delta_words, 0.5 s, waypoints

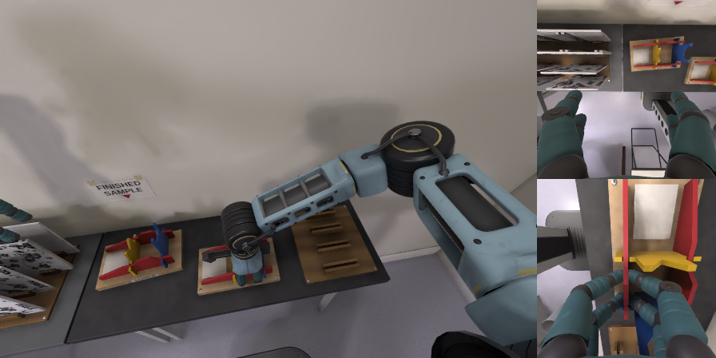R -50 576 211, 0 100 2, -18 -2 98, 0, tips 19 -8 130, 19 7 130, -19 7 130, -19 -8 130. L -473 315 174, 0 100 0, 99 0 17, 112, tips 19 66 131, 19 -66 131, -19 -66 131, -19 66 131. Base. Head -10 48. Camera 631, 0 74 67, 100 0 0

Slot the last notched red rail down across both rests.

R right 1 up 9 away 1 tipaway 0 open 14t500492500i500510500m500510500r500492500 L left 1 away 3 tipaway 0 B500500500
